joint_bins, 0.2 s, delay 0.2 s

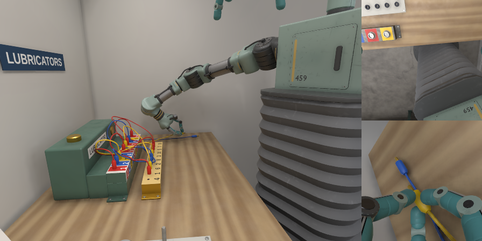R joints 54 71 -87 52 135 -127 32, 209 -656 43, -70 8 -71, 70 -9 -71, 11, tips 0 -17 147, 11 0 144, -12 1 144. L joints 130 9 -85 85 -98 129 -54, 383 -22 519, 0 0 -100, 0 -100 0, 142, tips 0 82 147, 71 -41 147, -71 -41 147. Torso joints 473. Base. Camera 736 344 384, -46 -86 -23, -88 48 -3

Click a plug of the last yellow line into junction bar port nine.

128 128 128 127 128 127 128 0 128 128 128 128 128 128 128 128 128 128 128 128 128 128 128 128 255 128 128 128 128 128 128 128 128 128 128 128 128 128
